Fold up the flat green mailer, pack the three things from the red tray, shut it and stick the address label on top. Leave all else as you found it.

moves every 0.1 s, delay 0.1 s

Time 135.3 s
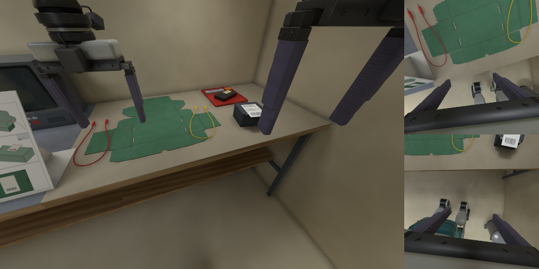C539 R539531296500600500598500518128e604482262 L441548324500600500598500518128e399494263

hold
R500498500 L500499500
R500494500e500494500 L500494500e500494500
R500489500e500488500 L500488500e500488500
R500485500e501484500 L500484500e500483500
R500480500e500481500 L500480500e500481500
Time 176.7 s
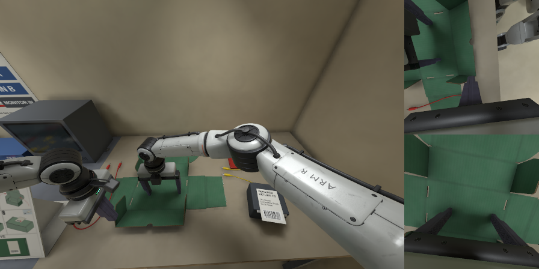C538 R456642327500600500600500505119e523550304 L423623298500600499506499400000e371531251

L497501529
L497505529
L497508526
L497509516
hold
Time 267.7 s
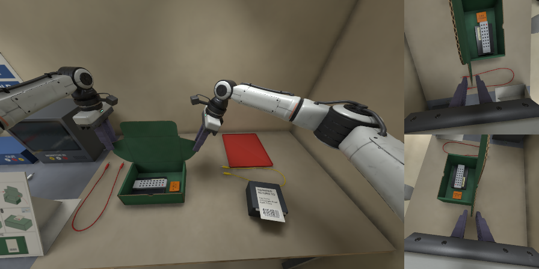C539 R490600355461592497496502600025e575542310 L405596352500600498504498400025e398533278

R500500500500500500495 L500500500500500500495
hold
R500500500500500500495 L500500500500500500495
hold
R500500500500500500497 L500500500500500500497
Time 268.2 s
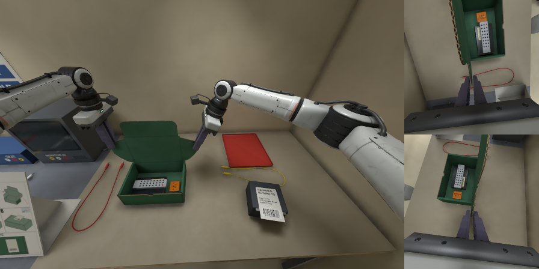C539 R490600355461592497496502600010e575542310 L405596352500600498504498400010e398533278

hold
R500500500500500500497 L500500500500500500497
hold
hold
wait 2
R500500500500500500505 L500500500500500500505
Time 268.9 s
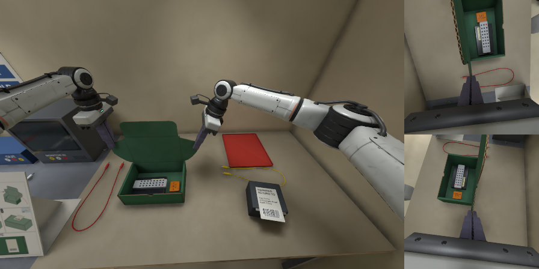C539 R490600355461592497496502600002e575542310 L405596352500600498504498400002e398533278

L500499500
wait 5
R499499493500513500500 L501499494500487500500
R498499486501526499500 L503499487501474500500
R496500483501530499500 L505499485501470500500
R494500484500530500500 L506499485500469500500
R492500485500530500500e499489500 L508500487500469500500e488497489
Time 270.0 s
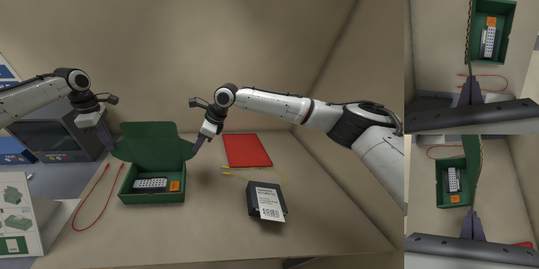C539 R489600350463592511528500596002e582540309 L406596347500600500535500406002e392533274

R491500485500530500500e491489503 L509500487501469499500
R489501485501530500500e483492505 L511500487501469499500
R488501486502530501500 L512501488502470499500
R487502487503530501500 L512501488503470498500
R486502488504530501500 L513502488504470498500
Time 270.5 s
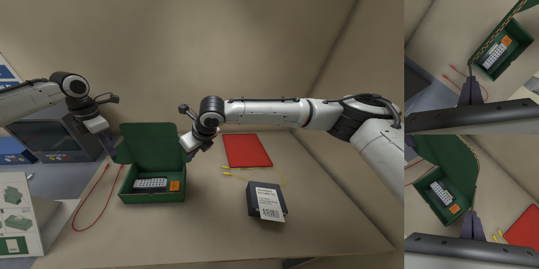C539 R485601342475591532577499564002e576536310 L411596340499600503581502441002e385533268

R486503488504529502500 L513502489505470497500
R486504489505528503500 L513504490506470497500
R486506490507527504500e459504501 L513505490508472496500
R488507491509524504500e461504499 L511506490510476496500
R492509491512517503500 L507508490512483497500
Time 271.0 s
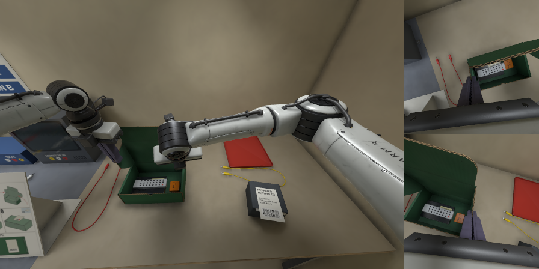C539 R477603336494586551599499513002e555537312 L419598334499599514600502494002e378535261

R496511490513511503500 L505510489513489497500e483504475
R498512490515505502500 L502512488515494498500
R500513491516502500500 L500513488515498500500
R502514492515499500500 L498513489515501501500
R503515493515498499500e482511494 L497515490515502502500
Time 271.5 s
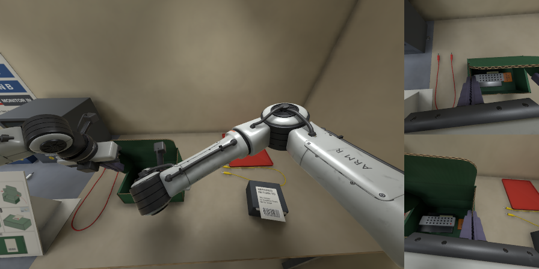C539 R474607331501567574600504496002e540542310 L422603328498591542599497512002e369538247

R504515493515497498500e479511492 L497515491515503503500
R503514494514497497500 L497514491513504503500
R502509496508498498500 L498509494507503502500
hold
R501501500500501500500 L500500500
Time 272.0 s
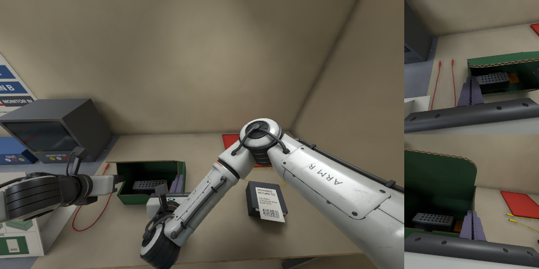C539 R475615328497545589600501503002e531550307 L421611324498576565600499505002e365545234

L500500500500499500500
hold
hold
L500500500499500500516
hold
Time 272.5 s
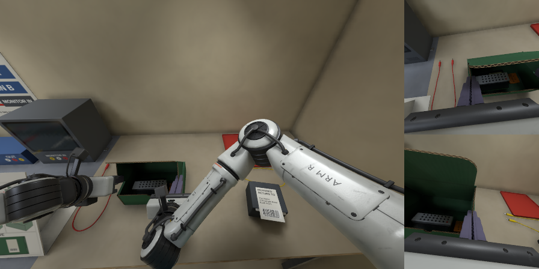C539 R475615328497545589600501503002e531550307 L421611323497576565600499505002e365545234

hold
hold
L500498499
L499489492494500500500
L497480485488500499500
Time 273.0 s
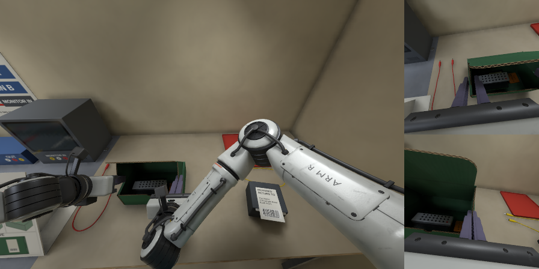C539 R475615328497545589600501503002e531550307 L421610323497578563600499505018e365544234

L494478483485501500500
L490479485484502501503
L488477490482506502500
L488474496482511503505
L490471503482518505500
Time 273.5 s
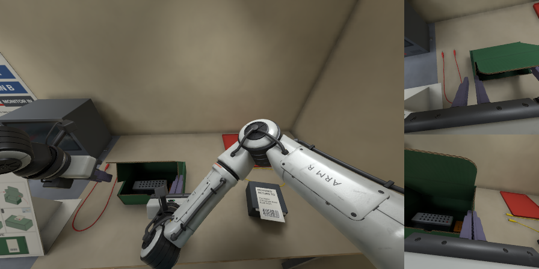C539 R475615328497545589600501503002e531550307 L416597316499593538600502498023e365537235

L492470507483523506509
L496471510486527505500
L499474511488529505513
L502479513491530505500
L505483514493530503513e517489525
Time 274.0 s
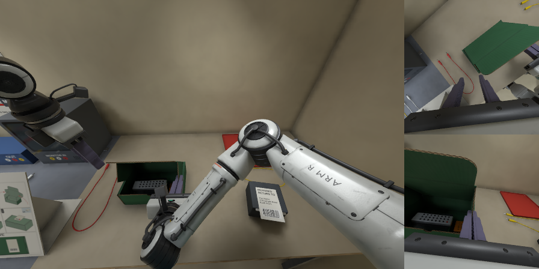C539 R475615328497545589600501503002e531550307 L413582320501599511587504450045e371529249

L508485514494531502500e518490524
L511487515496531502510e519490523
L518491514497531502500
L525495513498532502510
L531499513500530501500
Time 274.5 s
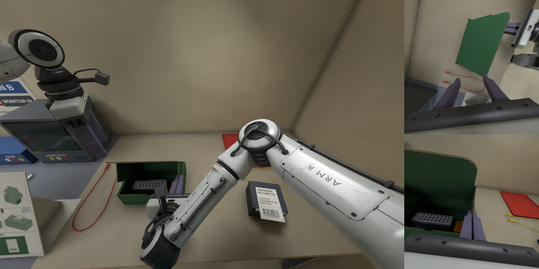C539 R475615328497545589600501503002e531550307 L420575328501600500543500410077e382523263

L535502512501527500500
L537504509500521500500
L538506506500513500500
L537509503501506500500e518499513
L533511499
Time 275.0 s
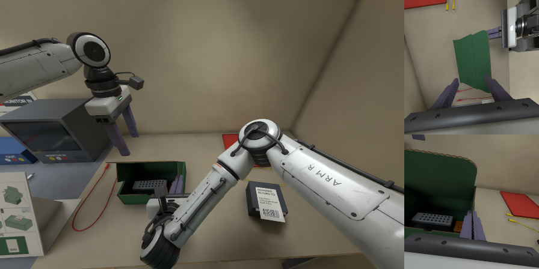C539 R475615328497545589600501503002e531550307 L440576333500600500504500400078e394524274

L525513494
L516515490
L508518487
L503521487
L501524490
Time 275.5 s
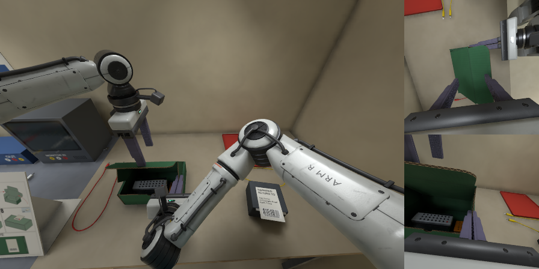C539 R475615328497545589600501503002e531550307 L450584328500600500504500400078e397526277

L501526493
L501527498
L500526501
L500517502
hold
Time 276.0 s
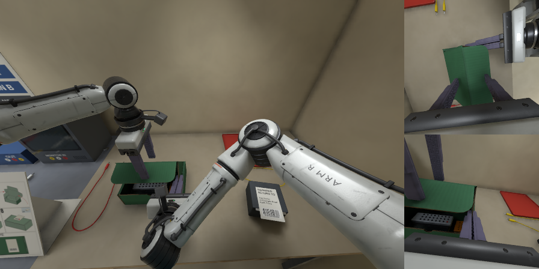C539 R475615328497545589600501503002e531550307 L450597326500600500504500400078e394532276

hold
hold
R501500501499500500516
hold
hold
hold
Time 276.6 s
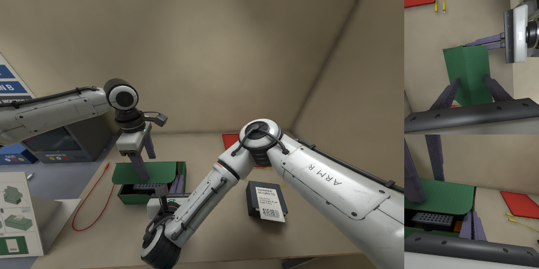C539 R475615328497545589600501503014e531550307 L451597326500600500504500400079e394533276

R500497493497500500500
R500491481492500500500
R503488475488500500500e504486503
R507488476487500501500e508479505
R514492482488499504500e519482507
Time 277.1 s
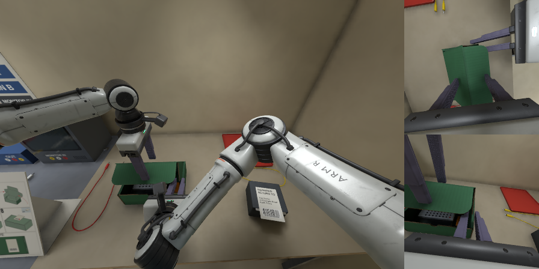C539 R476611321497554584600502503018e533546308 L451597326500600500504500400079e394533276

R524497492489499507500e537487510
R528502504487498511495
R528507515485497515500
R524511524483496518500
R517513532480494519500e597496481
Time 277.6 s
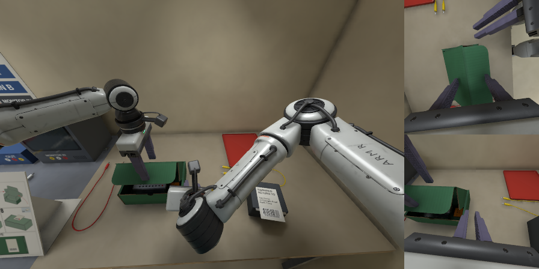C539 R490611321480573565597523504013e571539311 L451597326500600500504500400079e394533276

R510514537479492517496e576493477
R503513541480491513500e545491481 Le500499500
R498512541482491511497e517491492 Le500501500
R494510539485492509500e502501500
R492508538487493507497e494517503
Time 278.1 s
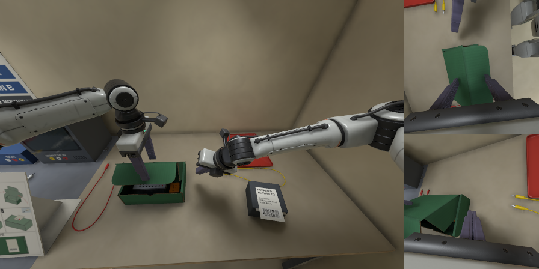C539 R493618339454582533588548504001e593536304 L451598326500600500504500400079e394533276

R488511535487493505500e482530507 Le500496499
R483514534487492504500e468531511
R475515529489492503500
R468515524492494502500
R464514514495496501500
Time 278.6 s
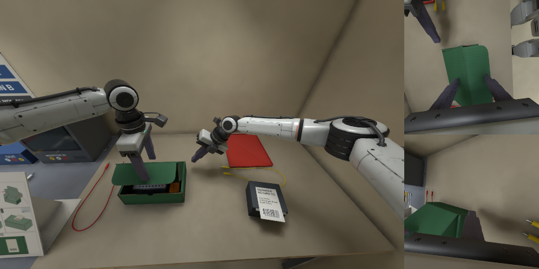C539 R484624359443582505582557503000e579550309 L451597325500600500504500400079e394532276

R462512505497498500500
R467509498
R475507492501500499500
R485504489
R493502487
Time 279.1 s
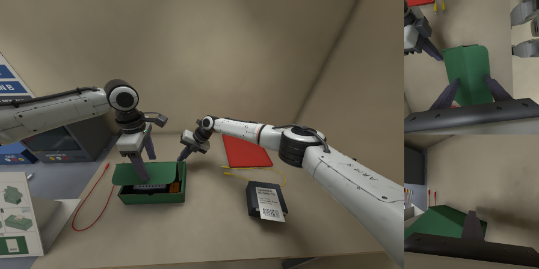C539 R466630360443582498582557503000e557557310 L451598326500600499504499400079e394532276

R499501491
hold
hold
L499508502502500500500
L499516502503500500500
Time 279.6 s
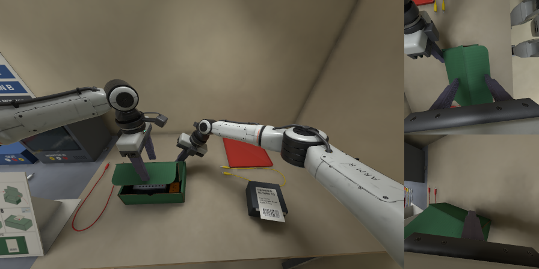C539 R465630357443582498582557503000e559556310 L451598325500600499504499400079e394532276

L499519503504500500500
L499518504505500500500
L499518505505500500500
L499518506505500501500
L498518507
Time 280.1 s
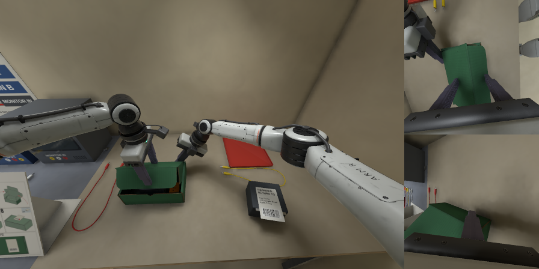C539 R465630357443582498582557503000e559556310 L451606326500600506503506400079e393536275

L498517507
L498511505
hold
hold
hold
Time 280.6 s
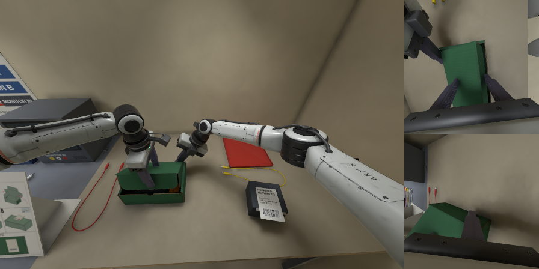C539 R465630357443582498582557503000e559556310 L451612328500600508503508400079e393539275

L499507500505499500500
L499511498510499500503
L499512496510500500500
L499510495507500500511
L499507494
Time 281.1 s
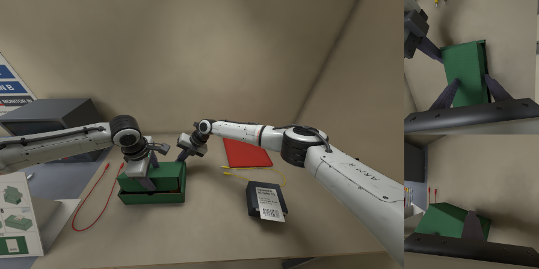C539 R465630357443582498582557503000e559556310 L451615327500598519504519402080e389541272

L499505494499500500516
L500504495496500500500
L500504494493500500500
L500507493489500500500
R501498501e500495501 L500509493486500500500
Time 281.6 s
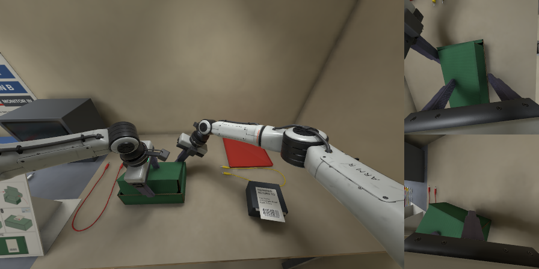C539 R465630356443582498582557503000e559556310 L451617325500598518504518402100e388542272

R508488505500500499500 L500513493485500500500
R516475508500500497500 L500512495485500499503
R523468506500500494500 L500508497490500500500
R528465502500498491500 L500504498
R534468499502494489500 L500502498499500500500
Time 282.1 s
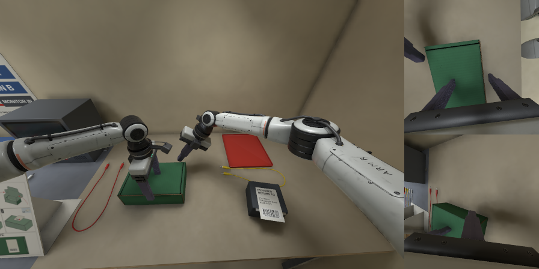C539 R471621358447585498585553503000e563549311 L451621323500600496504496400100e395544276

R541474497503488489510e516473500
R548484495505479489507e518480498
R552492494507471490500e521488496
R555498493507467490500e522493495
R557499493507465490504e524493493
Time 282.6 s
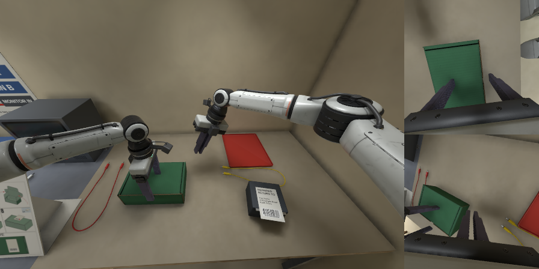C539 R495609357466594494588534534005e574537311 L451621323500600496504496400103e395544276

R557500493507464491500e525492492
R557500493507464491506
R556500493508464490500
R556500493508465490500
R555501494507465492500e532494483
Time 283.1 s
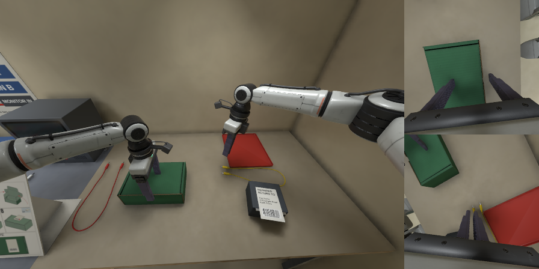C539 R527608353488599494549511587010e589533306 L451621323500600496504496400103e395544276

R553503494505464494505e531497482
R549506494503464496500e529501481
R546509494501463498503e527503480
R545510495501463499500 Le501498501
R544510495500463500500
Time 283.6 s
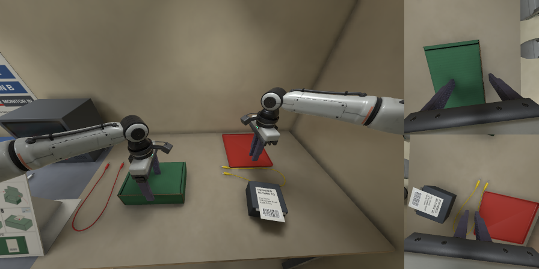C539 R555610350499600500482500598018e606532295 L451621323500600496504496400103e395544276

R544511495500462500500
R544511495500462499505
R544511495500463499500
R542513496500464500500
R537518496500468500500
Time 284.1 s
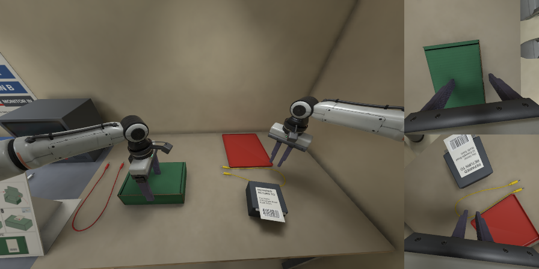C539 R580617347500600500421500562023e619536283 L451621323500600496504496400103e395543276

R530522496500473500500
R523529497500478500500
R517531498500484499500
R509520499500491499500
hold
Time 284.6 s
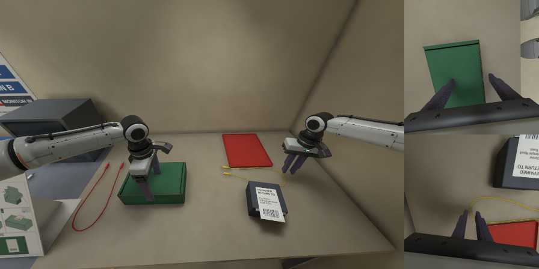C539 R596630345500600500402500518023e622540278 L451621323500600496504496400103e395543276

hold
hold
R500500500
hold
R500505500500499500497e499499502 L499496499
R501513499500497500500e498501503 L499485499
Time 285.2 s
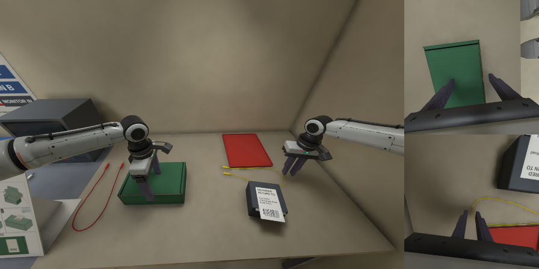C539 R597632345500600500401500516023e622541278 L451621323500600496504496400103e395543276

R501517499500497500500e498502503 L498478501
R502515499500497500500 L497480501
R501510500 L495485501
R500507499 L494490501
R500505500 L493493501
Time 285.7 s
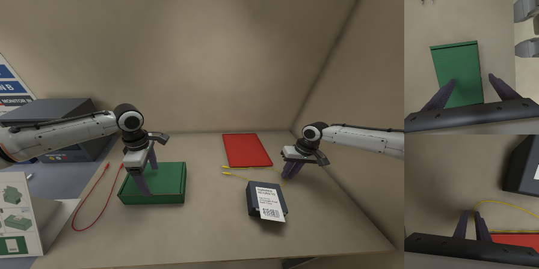C539 R597639344500600500401500511020e621542280 L449611323500600495504495400103e393539275

R500505500500500500497 L492493501
R500505500 L492493502
R500504500 L492494502
L494496501
R500501500 L497498500
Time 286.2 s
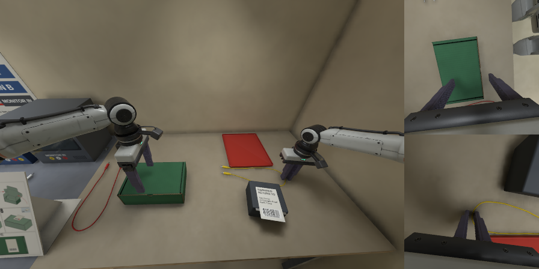C539 R597641344500600499401500511017e621542280 L445608323500600495504495400103e391537274

hold
hold
R500501500500500500495
hold
hold
R500501500500500500497
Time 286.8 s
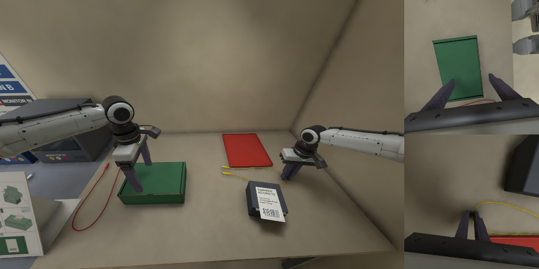C539 R597641344500600500401500511012e621543280 L444607323500600495504495400103e391537274

hold
R500501500500500500497
hold
hold
hold
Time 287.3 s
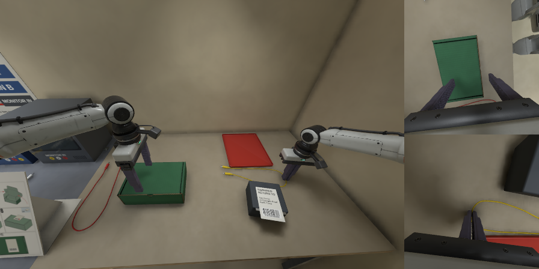C539 R597641344500600500401500511004e621543280 L444608323500600495504495400103e391537274

R500500500500500500497
hold
hold
R498489500500500500505 L485498505500500500486
R495476501 L470497509501500500474
R492469502500501500500 L465497510
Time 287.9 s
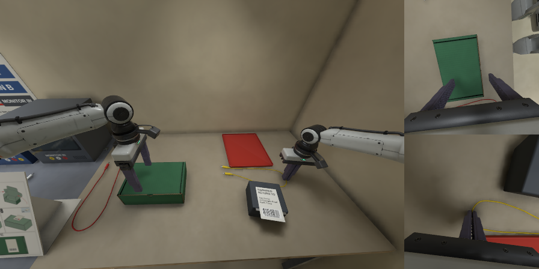C539 R596638344500600500401500511003e621541279 L440607325500600495504495400103e388537272

R489467501500502500500 L466497510501500500461e490495490
R485465502499503500500 L467497511
R482462502499504500500 L467496511501500500482
R480459503500505500500e496486505 L466497510
R479459503500505500500 L466497510501500501487
